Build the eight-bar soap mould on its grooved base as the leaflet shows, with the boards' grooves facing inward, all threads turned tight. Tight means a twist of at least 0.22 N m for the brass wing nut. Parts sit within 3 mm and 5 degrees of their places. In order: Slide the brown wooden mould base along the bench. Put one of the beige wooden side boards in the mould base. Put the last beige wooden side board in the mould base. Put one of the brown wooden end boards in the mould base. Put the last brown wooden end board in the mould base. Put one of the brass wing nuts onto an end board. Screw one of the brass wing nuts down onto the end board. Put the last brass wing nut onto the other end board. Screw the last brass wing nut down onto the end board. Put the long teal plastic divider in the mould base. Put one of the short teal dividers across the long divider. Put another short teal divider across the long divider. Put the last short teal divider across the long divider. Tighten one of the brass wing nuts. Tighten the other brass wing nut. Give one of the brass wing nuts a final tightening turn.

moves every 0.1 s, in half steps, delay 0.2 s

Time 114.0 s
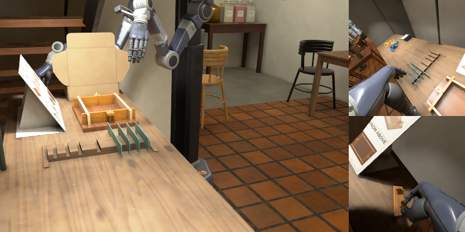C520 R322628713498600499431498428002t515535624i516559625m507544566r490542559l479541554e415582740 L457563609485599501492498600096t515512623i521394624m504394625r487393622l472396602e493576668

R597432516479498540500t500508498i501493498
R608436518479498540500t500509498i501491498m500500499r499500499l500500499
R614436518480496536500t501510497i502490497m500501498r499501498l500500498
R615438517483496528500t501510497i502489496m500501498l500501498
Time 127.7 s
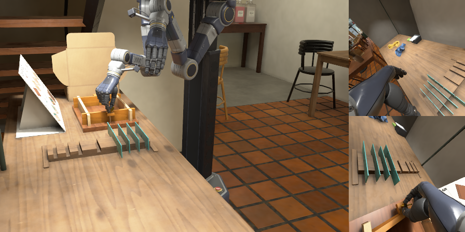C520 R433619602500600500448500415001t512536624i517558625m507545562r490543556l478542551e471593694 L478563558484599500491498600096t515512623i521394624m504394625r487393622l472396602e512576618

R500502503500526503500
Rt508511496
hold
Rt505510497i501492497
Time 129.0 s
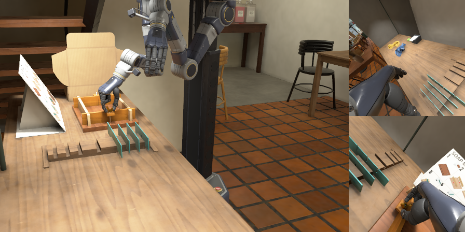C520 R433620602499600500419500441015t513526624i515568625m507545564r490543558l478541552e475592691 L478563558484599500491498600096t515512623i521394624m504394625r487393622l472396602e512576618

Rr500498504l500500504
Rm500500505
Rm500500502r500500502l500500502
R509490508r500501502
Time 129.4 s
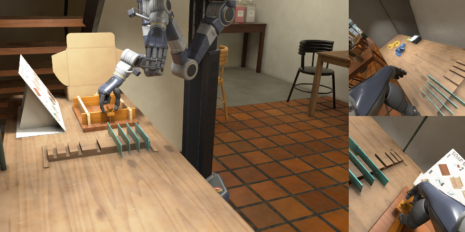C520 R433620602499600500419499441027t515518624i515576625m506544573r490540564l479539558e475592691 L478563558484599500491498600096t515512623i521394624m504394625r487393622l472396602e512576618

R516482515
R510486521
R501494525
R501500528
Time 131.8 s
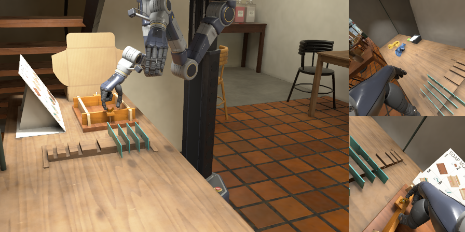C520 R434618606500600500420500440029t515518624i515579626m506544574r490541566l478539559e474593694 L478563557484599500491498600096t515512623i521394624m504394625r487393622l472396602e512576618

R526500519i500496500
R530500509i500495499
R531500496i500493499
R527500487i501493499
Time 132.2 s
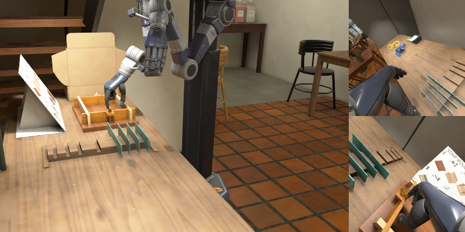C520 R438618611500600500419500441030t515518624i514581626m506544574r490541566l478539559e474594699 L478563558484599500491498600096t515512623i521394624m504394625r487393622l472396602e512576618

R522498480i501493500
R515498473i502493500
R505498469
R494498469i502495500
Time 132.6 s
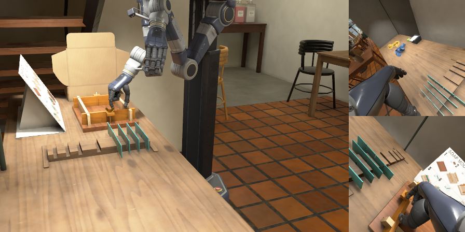C520 R442618608500600500419500441028t515518624i513577625m506543574r490541566l478539559e474594698 L478563558484599500491498600096t515512623i521394624m504394625r487393622l472396602e512576618

R482500475i501500500
R474500484i501503501
R470500494i500505501e504496487
R472500506i500507501
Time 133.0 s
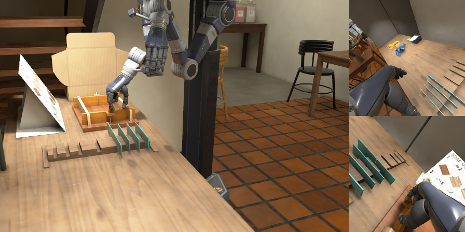C520 R441618602500600500420500441023t515518624i516569624m506543574r490541566l478539559e475592692 L478563558484599500491498600096t515512623i521394624m504394625r487393622l472396602e512576618

R476498516i499507501
R481498526i499507500
R487500531i498506500
R498500534i498504500
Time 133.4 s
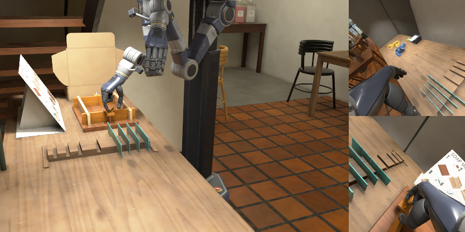C520 R435618603500600500420500440026t515518624i516573626m506544574r490541566l478539559e475592691 L478564557484599500491498600096t515512623i521394624m504394625r487393622l472396602e512576618

R509500534
R519500526i499499500
R526500519i499497500
R531500508i500495499
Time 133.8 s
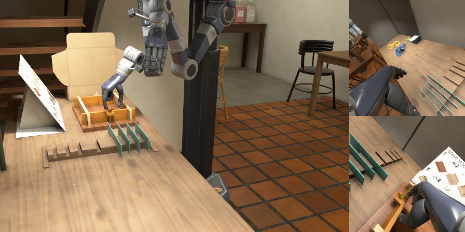C520 R435618610500600500420500441030t515518624i515581626m506544574r490541566l478539559e474594697 L478563557484599500491498600096t515512623i521394624m504394625r487393622l472396602e512576618

R531500496i500493499
R527498487i501492499
R522498480i501493500
R513498471i502493500
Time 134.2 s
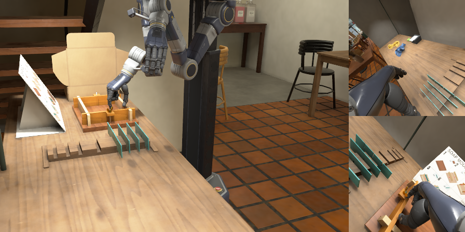C520 R441618610500600500419500441029t515518624i513580625m506544574r490541566l478539559e474594700 L478563558484599500491498600096t515512623i521394624m504394625r487393622l472396602e512576618

R506498467i502493500
R496498469i502495500
R484498474
R474500484i501503501
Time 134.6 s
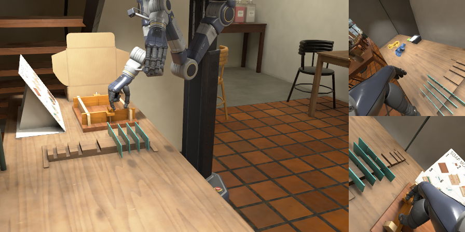C520 R443618605500600500419500441024t515518624i515571625m506543574r490541566l478539559e476593695 L478563558484599500491498600096t515512623i521394624m504394625r487393622l472396602e512576618

R472500495i500505501
R470500508i500506501
R474500516i499507501
R482500524i499506500
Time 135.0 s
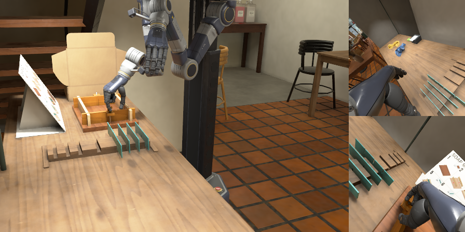C520 R438618602500600500420500440024t515518624i516570625m506544574r490541566l478539559e476592691 L478564557484599500491498600096t515512623i521394624m504394625r487393622l472396602e513576618

R489500531i499506500
R497500535i498505500
R508500535
R519500526i499499500
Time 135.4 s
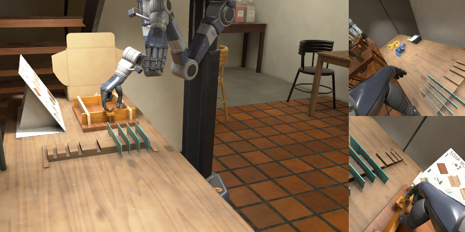C520 R434618606500600500420500440028t515518624i516578626m506544574r490541566l478539559e474593694 L478564557484599500491498600096t515512623i521394624m504394625r487393622l472396602e512576618

R527498518i499496499
R528498508i500494499
R531500496i500493499
R528500485i501493500
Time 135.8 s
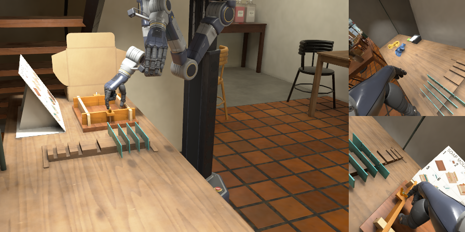C520 R438618611500600500419500441030t515518624i514581625m506544574r490541566l478539559e474594699 L478563558484599500491498600096t515512623i521394624m504394625r487393622l472396602e512576618

R522498480i501493500
R512498473i502493500
R504496470
R501474479i502495500
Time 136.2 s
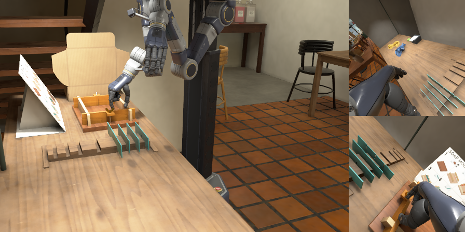C520 R442618608500600500419500441028t515518624i513577625m506543574r490541566l478539559e474594698 L478563558484599500491498600096t515512623i521394624m504394625r487393622l472396602e512576618

R500454492
R499462499i500502500
Ri500503500
Ri499503500
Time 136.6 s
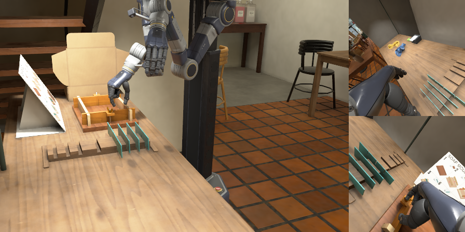C520 R443612604500600500419500441025t515518624i516572625m506543574r490541566l478539559e476592692 L478564557484599500491498600096t515512623i521394624m504394625r487393622l472396602e512576618

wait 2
Ri500501500
hold
R500498503
hold
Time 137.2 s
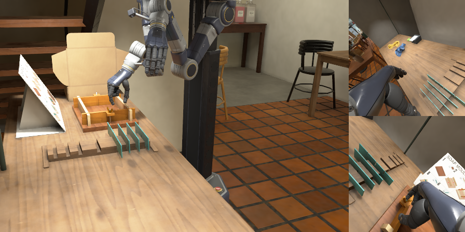C520 R442612604500600500420500441027t515518624i515576625m506544574r490541566l478539559e476592691 L478563558484599500491498600096t515512623i521394624m504394625r487393622l472396602e512576618

hold
R497482509496496502500t500503500i500497500
R493464516490490504500t500505500i500496500
R489456529482482508500i500496500
R487456540473476511500t500504500i500496500
R483452550468470516500t500504500i500496500
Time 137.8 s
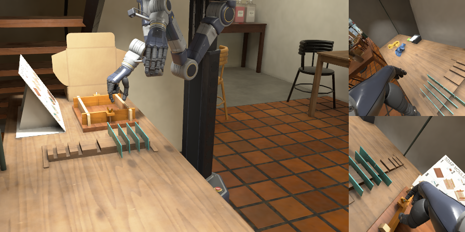C520 R441608606499600497422497438023t515520624i515574625m506544574r490541566l478539559e475593693 L478564557484599500491498600096t515512623i521394624m504394625r487393622l472396602e512576618

R480448553467468521500t500502500i500498500
R480450553468470522500t501512497i501488497m500500498r500500498l501500499
R481454549471472522500t500503499i500497499m500500501r500499500l501500500
R485462539476476519500t500511497i501489497m500500498r500500498l500500499
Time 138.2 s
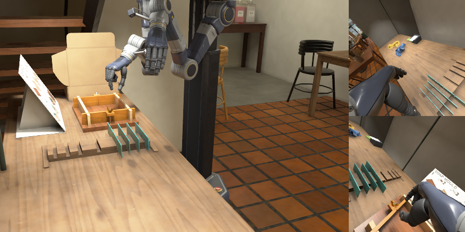C520 R437597614490596474438473426017t515525624i515570625m506544574r490541566l478539559e470596714 L478563558484599500491498600096t515512623i521394624m504394625r487393622l472396602e512576618

R489470529483482515500t500498501i500502501m500500501r500500501l500500501e485484565
R495484517490492507500t501505499i501495499m500500498r500500498l500500499
R500496506497498503500t500492502i499507502m500500502r500500501l500500501
R500500500499500501500t499493502
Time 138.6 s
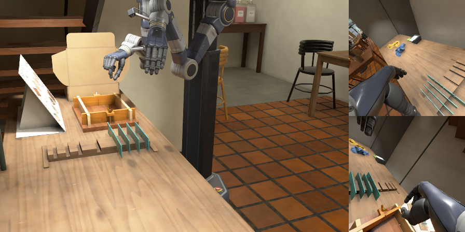C520 R434588622483588455458452423003t515534622i516561623m506543573r490540565l479539559e466593734 L478563558484599500491498600096t515512623i521394624m504394625r487393622l472396602e512576618

hold
hold
Rt500499500
B495500501
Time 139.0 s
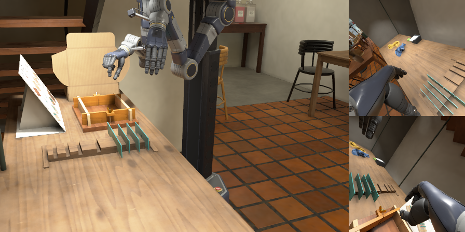C520 R433588623482587453459450424014t515526625i515567625m506543574r490540566l478539560e465592736 L478563558484599500491498600096t515512623i521394624m504394625r487393622l472396602e513576618

B487501502
B478502503
B470503505
B461504507
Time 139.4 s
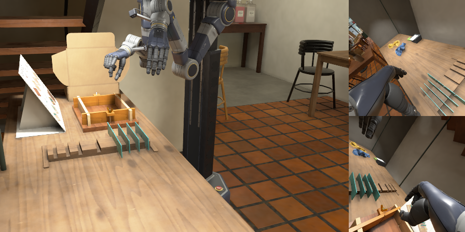C520 R435588625483587453459451423015t515526624i515567625m506543574r490540566l478539560e467592738 L480564560485599500490498600096t515512623i521394624m504394625r487393622l472396602e514576620

B453504508
R504498501 B447504508
B442505509
B438506510
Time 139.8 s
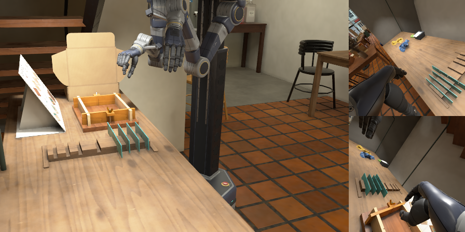C520 R450588637484587453461450422015t515526624i515567625m506543574r490540566l478539560e477592749 L496564573485599500488498599096t515512623i521394624m504394625r487393622l472396602e527576632

B434506511
B432505511
B431505511
B432506511
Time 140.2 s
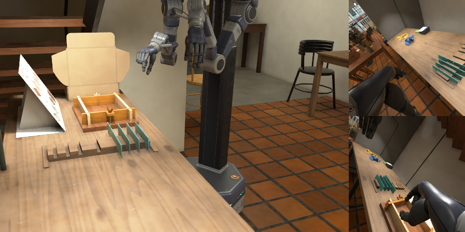C520 R471588655485587452463450421015t515526624i515567625m506543574r490540566l478539560e493592768 L518564593484599499485498599096t515512623i521394624m504394625r487393622l472396602e547576652

B434506511
B436505511
B440505510
B445505509
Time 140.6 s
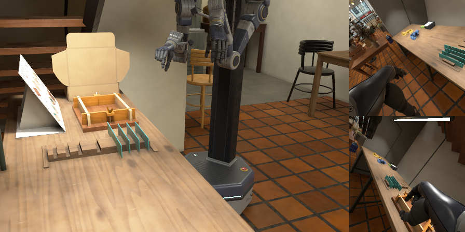C520 R492588676487587452466450420015t515526624i515567625m506543574r490540566l478539560e511592789 L542563615484599499482498598096t515512623i521394624m504394625r487393622l472396602e568576675

B452504508
B459503507
B466503505
B474503504
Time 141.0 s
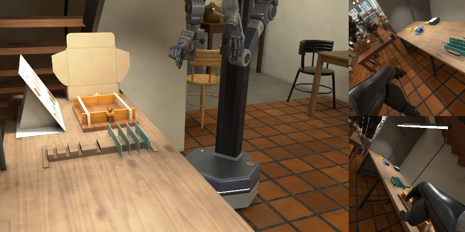C520 R508587693488586451468450419015t515526624i515567625m506543574r490540566l478539560e525592807 L560563633484599498479498598096t515512623i521394624m504394625r487393622l472396602e585576695

B484502503
B493501501
hold
hold
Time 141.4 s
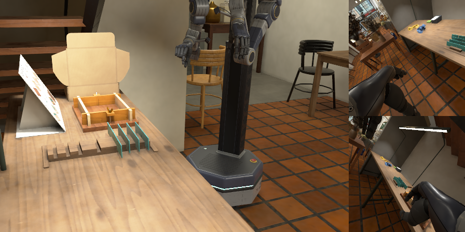C520 R515587700488586451469450419015t515526624i515567625m506543574r490540566l478539560e531592815 L567563641484599498478498598096t515512623i521394624m504394625r487393622l472396602e593576704

hold
hold
hold
hold
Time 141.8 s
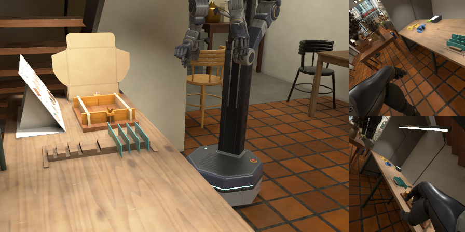C520 R514588699489587451469450419015t515526624i515567625m506543574r490540566l478539560e532592816 L566564640485599498478498598096t515512623i521394624m504394625r487393622l472396602e593576705

hold
hold
hold
hold
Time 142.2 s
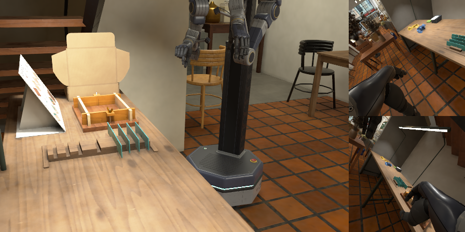C520 R515588700488587451469450419015t515526624i515567625m506543574r490540566l478539560e532592816 L567563641485599498478498598096t515512623i521394624m504394625r487393622l472396602e594576705

hold
R495502504501500502500
R489504506503502500500
R482508510504504502500
R476510512505504503500e514502499
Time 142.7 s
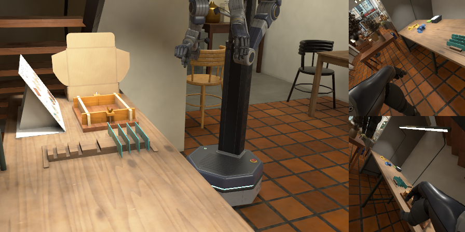C520 R514588700488587452469451419015t515526624i515567625m506543574r490540566l478539560e532592816 L567563641485599498478498598096t515512623i521394624m504394625r487393622l472396602e593576705

R470514514508504504500e522502498
R465516518508504504500e519502498
R461518522509504505500e519502498
R455520527511506504500e522502495
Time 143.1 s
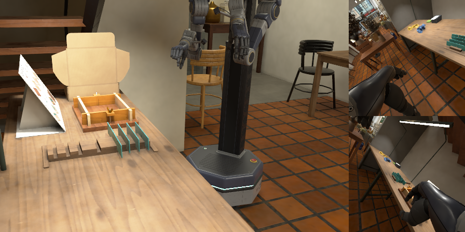C520 R508591703485589457468454417015t515526624i515567625m506543574r490540566l478539560e534592816 L567563641485599498478498598096t515512623i521394624m504394625r487393622l472396602e593576705

R451520529511506504500e523500494
R450520533511504504500e523502494
R448520537511504504500e525502490
R448520540511506504500e526502487
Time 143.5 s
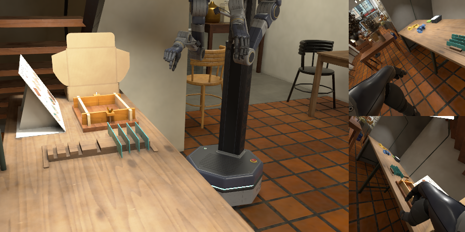C520 R497596709480591465466460415015t515526624i515567625m506543574r490540566l478539560e539592816 L567563641485599498478498598096t515512623i521394624m504394625r487393622l472396602e593576705

R447518543511504504500e526502487
R447518546509504505500e526502484
R449516549509504505500e525502483
R451512550507504505500e522502480
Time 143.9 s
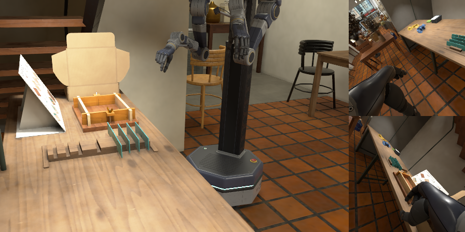C520 R485600718477593473464466413015t515526624i515567625m506543574r490540566l478539560e544592814 L567563641485599498478498598096t515512623i521394624m504394625r487393622l472396602e593576705

R452510552505502506500e521502478
R453510553505502506500e520502476
R456508554503502507500e515500475
R456504554502502509500e515500475
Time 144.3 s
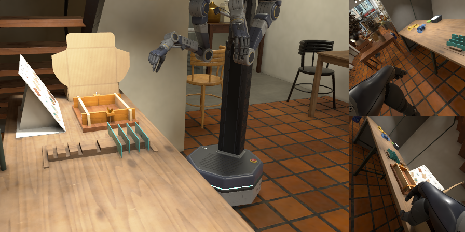C520 R474603729472594478464468412015t515526624i515567625m506543574r490540566l478539560e550593810 L567563641485599498478498598096t515512623i521394624m504394625r487393622l472396602e593576705

R459500554502502509500e511502473
R463500553500502510500e508502475
R466498553500502510500e507502477
R468496552502502512500e505500478
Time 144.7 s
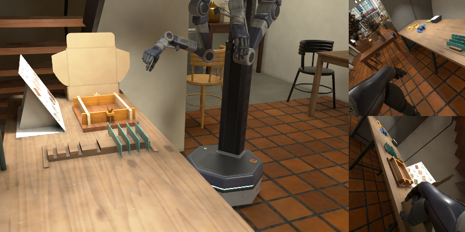C520 R464604741466592480464468412015t515526624i515567625m506543574r490540566l478539560e553593805 L567563641485599498478498598096t515512623i521394624m504394625r487393622l472396602e594576705

R471494550500502513500e504500479
R474494547499502511500e504502479
R477494545499504511500e500502482
R480492539500504513500e500502484
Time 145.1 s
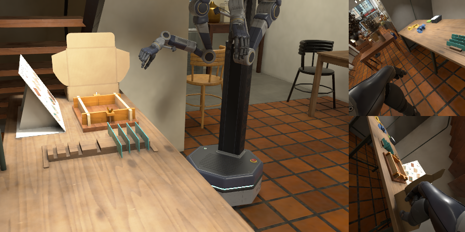C520 R457603752458589480466464413015t515526624i515567625m506543574r490540566l478539560e555593800 L567563641485599498478498598096t515512623i521394624m504394625r487393622l472396602e594576705

R485492535500502510500e499500486
R487492531499502508500e498500488
R489494527499502508500e498500491
R492496522501502507500e499502493
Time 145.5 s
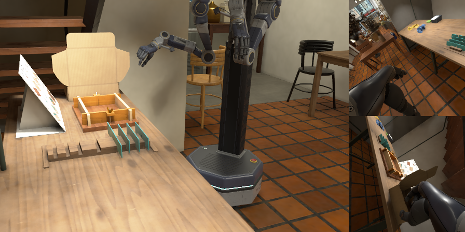C520 R452601760451585481467462414015t515526624i515567625m506543574r490540566l478539560e555593796 L567563641485599498478498598096t515512623i521394624m504394625r487393622l472396602e593576705

R496496514501502504500e499500496
R499498508
R501498504
hold
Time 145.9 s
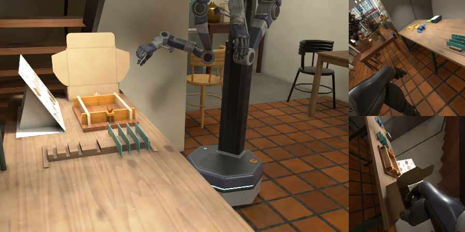C520 R450601764447583482468460414015t515526624i515567625m506543574r490540566l478539560e555593794 L567563641485599498478498598096t515512623i521394624m504394625r487393622l472396602e593576705

hold
hold
R501498502
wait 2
R503498500
B504497500
B511492500
B520487499
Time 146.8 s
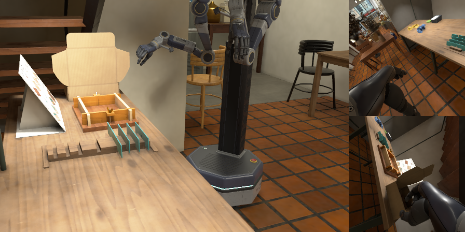C520 R450601764447583482468460414015t515526624i515567625m506543574r490540566l478539560e555593794 L567563641485599498478498598096t515512623i521394624m504394625r487393622l472396602e594576705

B528482499
B534477499
B540473499
B546469499
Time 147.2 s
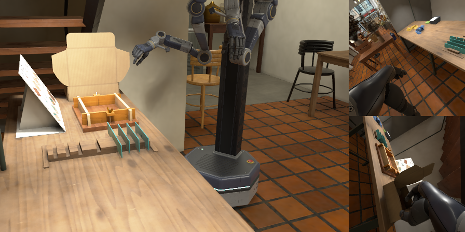C520 R443600760447583482468460414015t515526624i515567625m506543574r490540566l478539560e546593790 L559563637484599498478498598096t515512623i521394624m504394625r487393622l472396602e585576701

B550466498
B553464498
B556463498
B557462499
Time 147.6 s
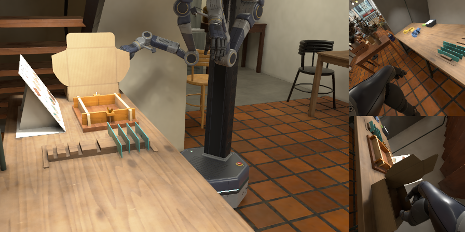C520 R421600750447583482467460414015t515526624i515567625m506543574r490540566l478539560e525593780 L536563626484599498479498598096t515512623i521394624m504394625r487393622l472396602e563576690

B556463499
B555464498
B552465498
B549467499
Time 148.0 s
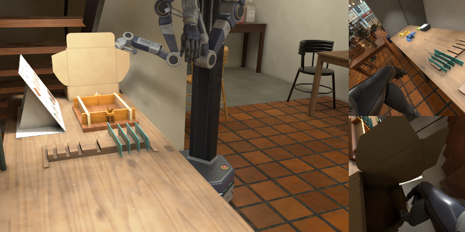C520 R394601738447583482467460414015t515526624i515567625m506543574r490540566l478539560e498593767 L508564613485599499479498598096t515512623i521394624m504394625r487393622l472396602e536576677

R503498503 B544470499
B538474498
B532479499
B525484499
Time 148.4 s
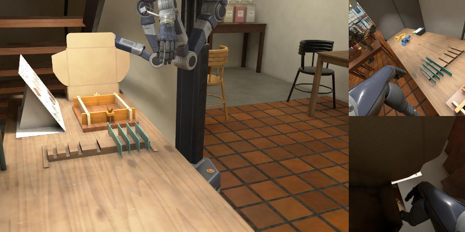C520 R370601727447583483466460415015t515526624i515567625m506543574r490540566l478539560e475593756 L484563602485599499480498598096t515512623i521394624m504394625r487393622l472396602e512576666

B517488500
B509494500
hold
hold
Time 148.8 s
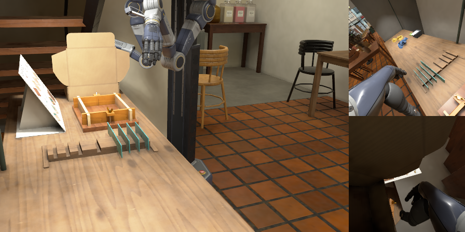C520 R357601722447583483466461415015t515526624i515567625m506543574r490540566l478539560e463593750 L471564596485599499480498598096t515512623i521394624m504394625r487393622l472396602e500576660

hold
hold
hold
hold
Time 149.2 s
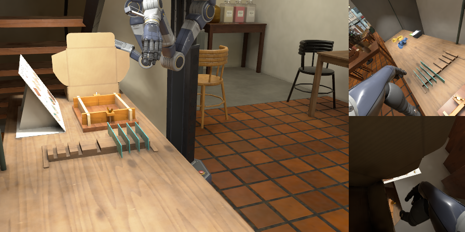C520 R358600722447583483466460415015t515526624i515567625m506543574r490540566l478539560e462593750 L472563596484599498480498598096t515512623i521394624m504394625r487393622l472396602e499576660

hold
hold
R484508490502498496500
R459522477505496490500
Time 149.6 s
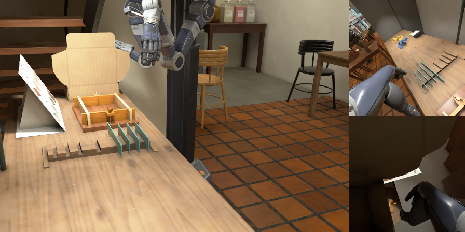C520 R357601721447583483466460415015t515526624i515567625m506543574r490540566l478539560e462593750 L471563596485599499480498598096t515512623i521394624m504394625r487393622l472396602e499576660

R439534465507492484500
R424540457509490479500
R412544448512488477500
R405546444514488473500
